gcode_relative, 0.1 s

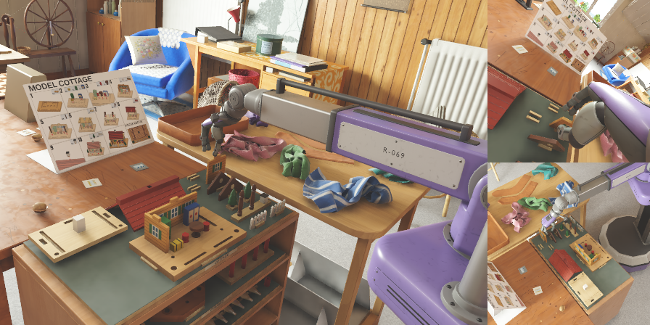R 797 249 153, -1 -1 -100, 96 27 -1, 27, tips 15 27 122, 24 68 123, 6 69 123, -9 31 78, -18 32 70. Base. Camera -299 714 692, 80 -42 -43, -42 -90 10

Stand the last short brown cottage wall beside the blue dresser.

G91 G1 X11.2 Y-9.7 Z-1.6 A0.1 B0.0 C1.9 S27.5
